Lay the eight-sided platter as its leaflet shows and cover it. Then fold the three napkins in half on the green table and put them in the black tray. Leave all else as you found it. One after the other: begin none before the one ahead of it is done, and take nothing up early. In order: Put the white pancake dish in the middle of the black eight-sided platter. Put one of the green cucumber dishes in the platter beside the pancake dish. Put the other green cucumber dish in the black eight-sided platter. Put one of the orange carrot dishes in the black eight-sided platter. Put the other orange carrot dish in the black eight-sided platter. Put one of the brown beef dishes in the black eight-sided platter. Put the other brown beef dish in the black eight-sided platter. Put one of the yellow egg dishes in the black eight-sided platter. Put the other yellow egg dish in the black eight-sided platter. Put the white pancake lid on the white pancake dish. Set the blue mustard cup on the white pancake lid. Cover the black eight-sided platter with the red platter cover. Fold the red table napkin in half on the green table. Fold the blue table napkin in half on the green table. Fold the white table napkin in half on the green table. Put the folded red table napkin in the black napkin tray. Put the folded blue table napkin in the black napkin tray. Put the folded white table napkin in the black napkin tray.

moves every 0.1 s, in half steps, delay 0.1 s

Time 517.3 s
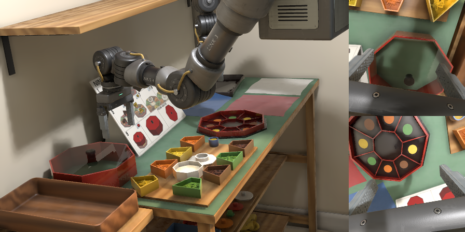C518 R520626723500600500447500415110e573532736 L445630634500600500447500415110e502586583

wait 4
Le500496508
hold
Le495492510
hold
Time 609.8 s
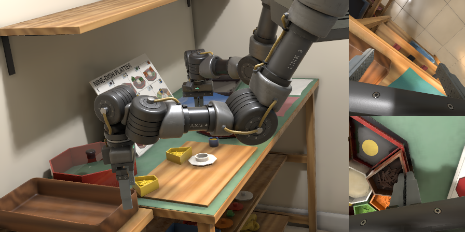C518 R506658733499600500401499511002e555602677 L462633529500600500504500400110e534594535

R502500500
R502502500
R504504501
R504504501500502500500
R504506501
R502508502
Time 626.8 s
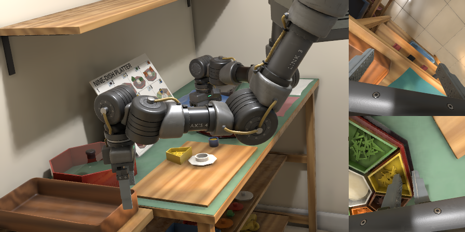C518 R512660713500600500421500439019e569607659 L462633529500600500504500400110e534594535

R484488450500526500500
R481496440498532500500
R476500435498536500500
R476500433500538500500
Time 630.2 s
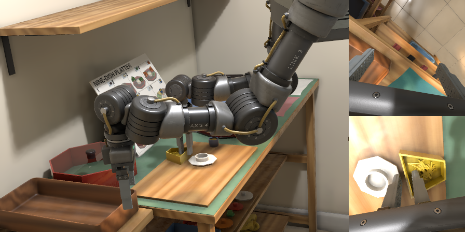C518 R492662654500600500410500544019e569607657 L462633529500600500504500400110e534594535

R500502500
hold
R500500500
hold
R500500500500500500481
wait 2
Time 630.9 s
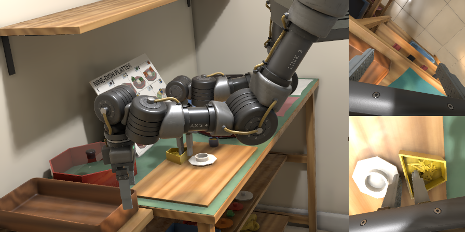C518 R492662654500600500410500544019e569607657 L462633529500600500504500400110e534594535

hold
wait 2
R500496500
R500492500
R500484500
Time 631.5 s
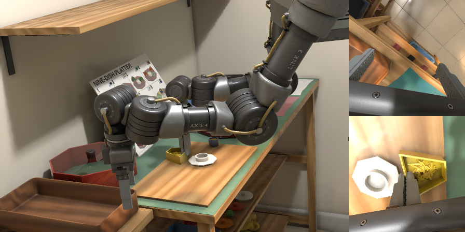C518 R492662654500600500410500544002e568607657 L462633529500600500504500400110e534594535

R502476500
R505472503
R507472509500498500500
R516476524500496500500
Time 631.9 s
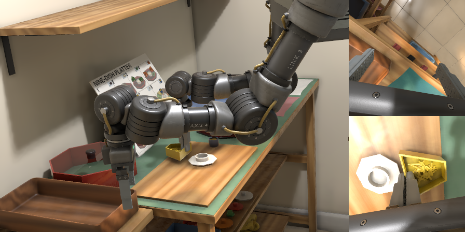C518 R492658654500600500410500544002e569607659 L462633529500600500504500400110e534594535

R528482540500492500500
R541492559500490500500
R551498571500488500500
R554498579500486500500
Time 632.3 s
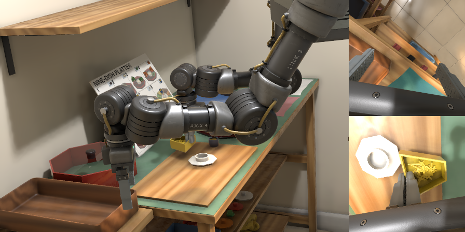C518 R497654662499600500408500539002e574607662 L462633529500600500504500400110e534594535

R554498579502486500500
R554500581502486500500
R556502581502486500500
R556502579500486500500
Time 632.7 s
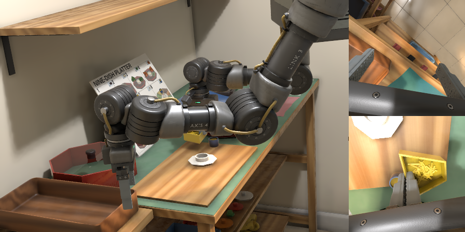C518 R509654678499600500405499530002e583607660 L462633529500600500504500400110e534594535

R554500579502486500500
R554500579502484500500
R554500581502482498500
R552500577500476498500
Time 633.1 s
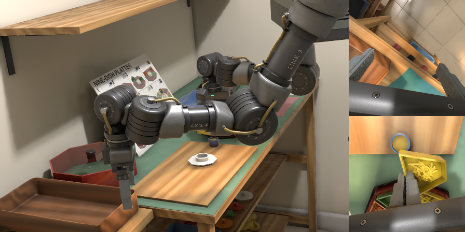C518 R519654693499600500402499522002e586607657 L462633529500600500504500400110e534594535

R550498576500472500500
R549500572502468500500
R549500570502464500500
R549500570502462500500
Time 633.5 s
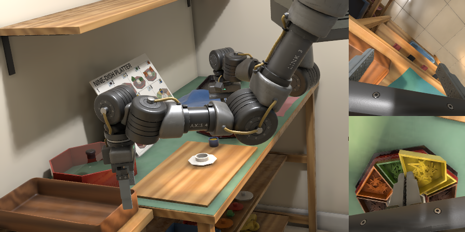C518 R529654708499600499400499504002e584607655 L462633529500600500504500400110e534594535

R549498572500462500500
R549500572500462500500
R547500572500462500500
R549500574502462500500e470498529
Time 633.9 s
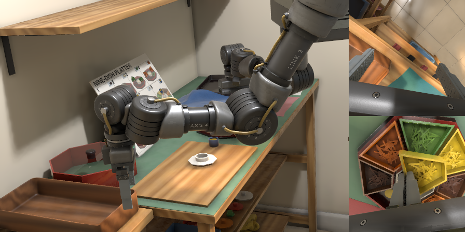C518 R541654725499600499403499475002e579607658 L462633529500600500504500400110e534594535

R549498574502464500500e468496533
R548498568502466500500e469496537
R544498564502466500500e478494544
R536500551500472500500e489494538
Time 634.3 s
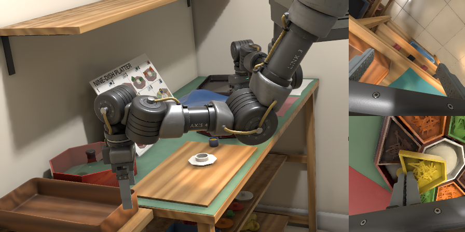C518 R549654737499600500412499453002e572607665 L462633529500600500504500400110e534594535

R526502537500480500500e496494531
R515504520e500498516
R505508507502496498500
R500512502
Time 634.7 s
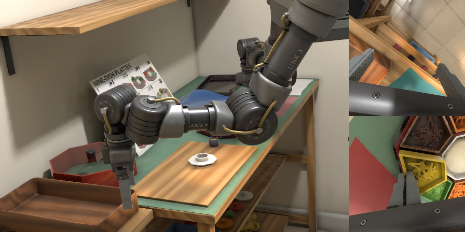C518 R556655747499600500421499438002e571606671 L462633529500600500504500400110e534594535

R500514500500500500500
R500510500
R500506500
hold
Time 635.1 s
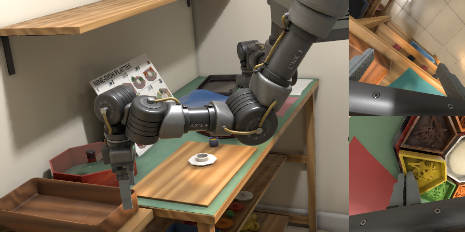C518 R556658748500600500422500438002e571606671 L462633529500600500504500400110e534594535

hold
R500500498
hold
hold
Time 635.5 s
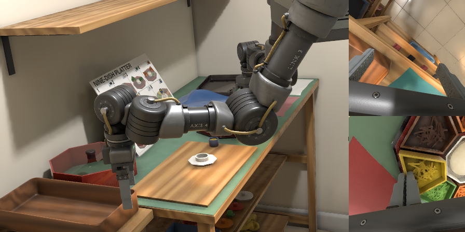C518 R556658747500600500422500438002e571606671 L462633529500600500504500400110e534594535

hold
R502502500
R502504500500502500500
R500506500
R500508500
R500508500
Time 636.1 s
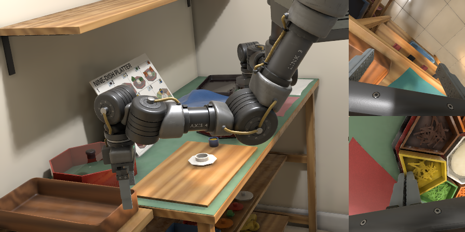C518 R556659747500600500421500439002e572606671 L462633529500600500504500400110e534594535

R500510500
R500510500
R500510500
R500506500
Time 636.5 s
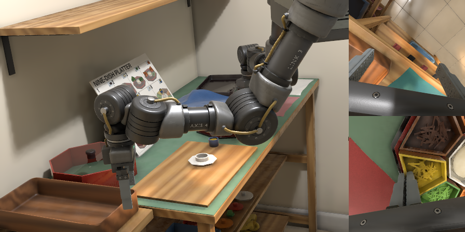C518 R556661748500600500421500439002e572606671 L462633529500600500504500400110e534594535

R500506500
R500506500
R500506500
hold
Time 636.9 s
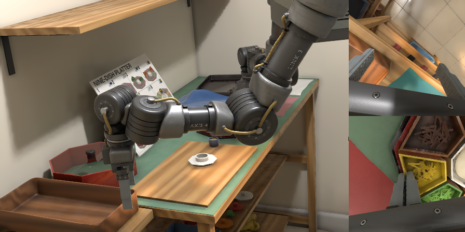C518 R556663748500600500421500439002e572606671 L462633529500600500504500400110e534594535

R500500500
hold
hold
hold
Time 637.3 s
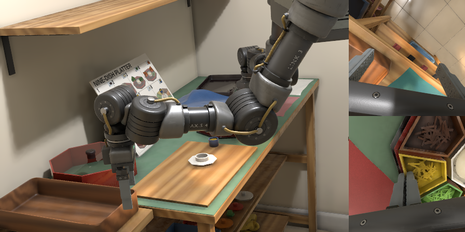C518 R556663748500600500421500439002e572606672 L462633529500600500504500400110e534594535

hold
hold
R500500498500500500517
hold
hold
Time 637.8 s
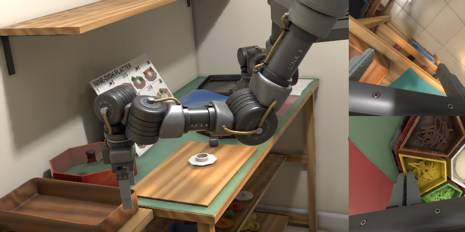C518 R556663747500600500421500439010e572606671 L462633529500600500504500400110e534594535

hold
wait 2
R500496500
R500490500
R497482496
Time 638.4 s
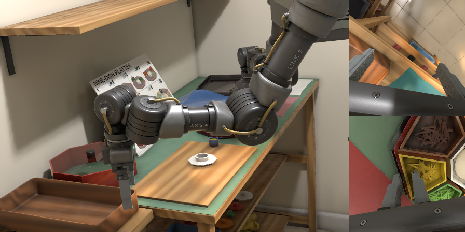C518 R556663747500600500421500439019e572606671 L462633529500600500504500400110e534594535

R494476489500500500503
R486476472
R477480451500500500507
R465490428
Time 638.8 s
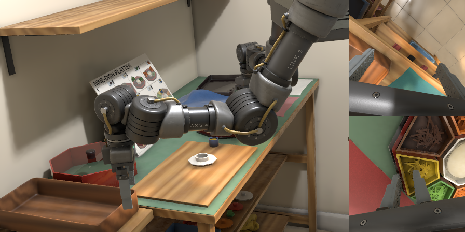C518 R555658745500600500421500439022e572606669 L462633529500600500504500400110e534594535

R455496414500500500504
R452500408
R452500406500500500504
R451500404
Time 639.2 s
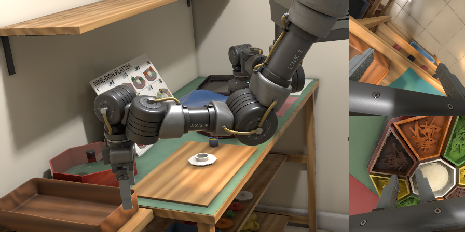C518 R547657729500600500421500439030e574607656 L462633529500600500504500400110e534594535

R451500404498500502504
R449500404
R449502404498500500504
R449502404500500500500
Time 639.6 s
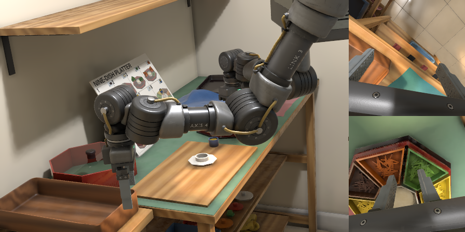C518 R537657709499600500421500439038e580607645 L462633529500600500504500400110e534594535

R451500404500500500504
R451500404
R450500406498500500504
R450500406
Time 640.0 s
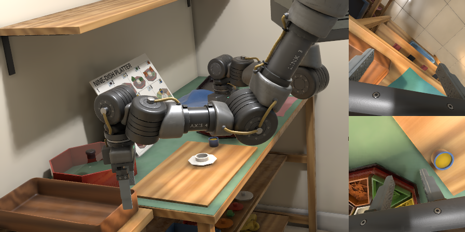C518 R527657689500600501421500439046e589606643 L462633529500600500504500400110e534594535

R447500405498500502504
R450500406
R450500406500500500504
R450502408
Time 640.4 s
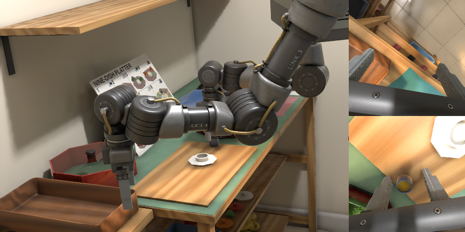C518 R516657670499600500421500439054e591606647 L462633529500600500504500400110e534594535

R453504414
R461504429
R470504448
R481506470
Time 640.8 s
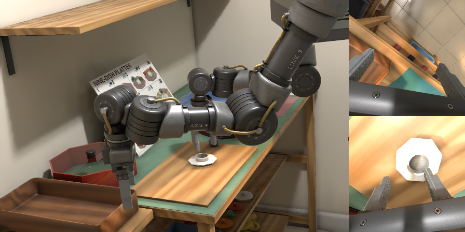C518 R507657652500600501421500439058e585607652 L462633529500600500504500400110e534594535

R490506487
R497504496
hold
hold
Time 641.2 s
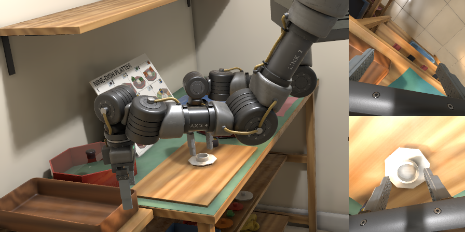C518 R505659648500600500421500439058e582607653 L462633529500600500504500400110e534594535

hold
hold
R500504500
R500506500
R500510500
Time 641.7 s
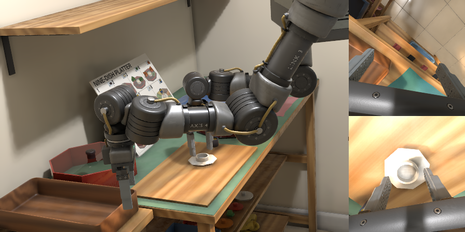C518 R505659648500600500421500439058e582607652 L462633529500600500504500400110e534594535

R500510500
R502512500
R502510500
R502510500
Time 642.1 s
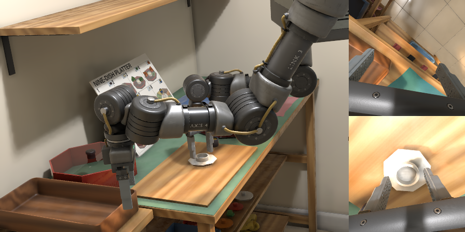C518 R505661648500600500421500439058e582607653 L462633529500600500504500400110e534594535

R500510500
R500512500
R500510500
R500508500
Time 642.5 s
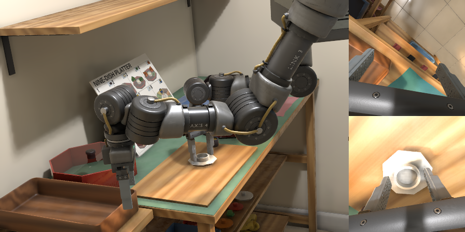C518 R505663648500600500421500439058e583607653 L462633529500600500504500400110e534594535

hold
R500502500
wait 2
R500500500500500500460
R500500500500500500460
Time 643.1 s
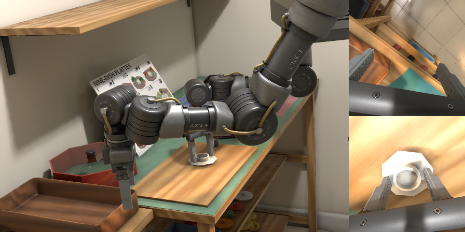C518 R505664648500600500421500439058e582607653 L462633529500600500504500400110e534594535

R500500500500500500460
R500500500500500500460
R500500500500500500490
R500500500500500500490
R500500500500500500490
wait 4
R500494500
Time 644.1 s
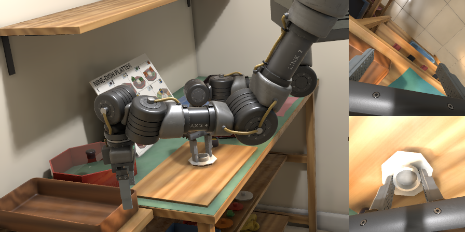C518 R505664648500600500421500439044e582607653 L462633529500600500504500400110e534594535

R500490500
R500480500
R502472500
R503468508
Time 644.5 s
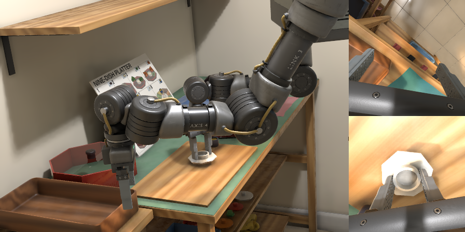C518 R505662648500600500421500439044e582607653 L462633529500600500504500400110e534594535

R507468517500502500500
R513476536500506500500e512498484
R520484554500508500500e516498485
R526492569500510500500
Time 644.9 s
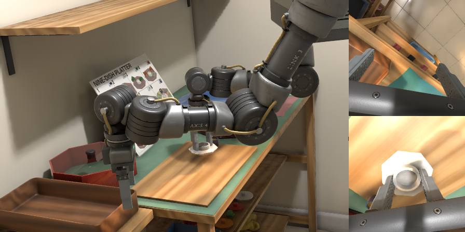C518 R507656653500600500419500441044e584607651 L462633529500600500504500400110e534594535

R528496581500512500500
R531500586500514500500
R531500588502514500500
R531498588502514500500
